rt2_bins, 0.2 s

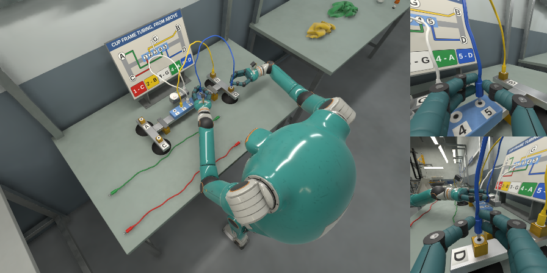R 536 -272 128, 28 96 -4, 96 -28 1, 6, tips 0 -14 144, 12 8 146, -12 11 146. L 613 -99 127, 82 -58 -3, -58 -81 -6, 6, tips 0 13 144, 12 -9 146, -12 -11 147. Base. Camera -39 473 1040, 39 -36 -85, -67 -74 1

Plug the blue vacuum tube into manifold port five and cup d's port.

0 128 128 128 128 128 128 255 128 128 128 128 128 128 128 128 128 128 128 128 128 128 128 255 128 128 128 128 128 128 128 128 128 128 128 128
